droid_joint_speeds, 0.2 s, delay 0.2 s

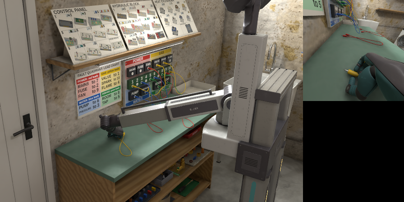R joints -21 73 267 -44 -86 156, 772 105 -4, 46 -20 -86, -43 -90 -2, 6, tips 17 30 104, 18 65 104, 6 36 87, -9 31 78, -18 32 70. Torso joints 688. Base. Camera -442 1657 1027, 48 -80 -37, -85 -52 2

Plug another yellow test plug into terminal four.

[0.00, 0.00, 0.000, 0.00, 0.00, 0.00, 1.00, 0.000, 0.000, 0.000, 0.002, -0.013, -0.002, 0.000, 0.000, 0.000, 0.000, 0.000, 0.000, 0.000, 0.000, 0.000, 0.000, 0.000, 0.000, 0.00]
